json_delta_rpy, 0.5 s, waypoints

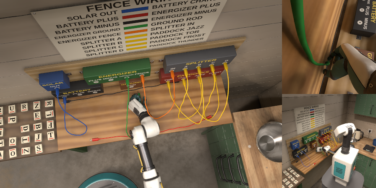R 575 -432 10, 69 -48 -54, 58 81 2, 19, tips 13 23 125, 15 70 126, 7 43 74, -10 40 66, -21 39 60. Base. Camera 244 -339 1293, 26 -8 -96, -29 -96 0

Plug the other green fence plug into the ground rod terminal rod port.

{"arm": {"position": {"x": -0.8, "y": 0.3, "z": -4.5}, "rotation": {"roll": 0.2, "pitch": 0.4, "yaw": 0.0}, "grip": 0.08, "thumb": {"thumb_x": 2.0, "thumb_y": 8.3, "thumb_z": -0.4}, "index": {"index_x": 0.4, "index_y": -8.6, "index_z": -0.2}, "middle": {"middle_x": 0.0, "middle_y": 0.0, "middle_z": 0.1}, "ring": {"ring_x": 0.0, "ring_y": -0.1, "ring_z": -0.4}, "little": {"little_x": 0.2, "little_y": 0.0, "little_z": 0.1}}}
